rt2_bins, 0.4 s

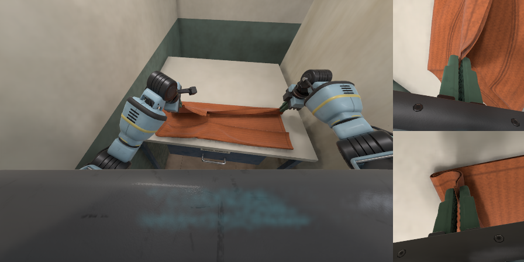R 599 -454 208, 21 1 -98, -97 14 -21, 6. L 555 79 281, 51 -13 -85, -84 11 -53, 3. Base. Head 0 54. Camera 93 0 714, 58 0 -81, 0 -100 0

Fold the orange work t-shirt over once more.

0 121 129 117 128 130 128 238 109 124 98 131 144 126 253 128 128 128 128 128
